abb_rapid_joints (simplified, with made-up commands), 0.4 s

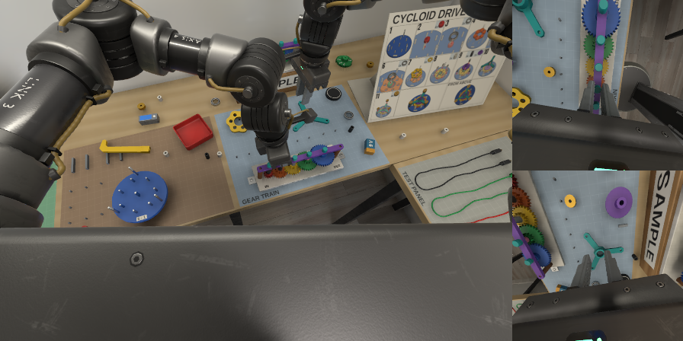R joints 100 12 -120 82 -64 14 49, 581 -139 121, 0 0 -100, 93 37 0, 25. L joints 84 -1 -100 106 -68 -14 112, 394 -74 89, 3 -25 -97, -99 -13 0, 13. Torso joints 777. Base. Camera 111 -1 630, 42 0 -91, -1 -100 0
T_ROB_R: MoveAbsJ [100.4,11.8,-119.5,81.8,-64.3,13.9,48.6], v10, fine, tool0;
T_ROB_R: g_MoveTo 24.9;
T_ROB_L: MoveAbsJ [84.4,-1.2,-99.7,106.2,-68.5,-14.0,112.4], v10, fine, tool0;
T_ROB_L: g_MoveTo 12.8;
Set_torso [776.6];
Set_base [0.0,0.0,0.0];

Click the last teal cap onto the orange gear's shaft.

T_ROB_R: MoveAbsJ [100.4,11.8,-119.6,81.5,-64.2,14.0,48.4], v10, fine, tool0;
T_ROB_L: MoveAbsJ [83.4,-1.2,-100.3,105.2,-67.8,-14.7,111.3], v20, fine, tool0;
T_ROB_L: g_MoveTo 0.0;
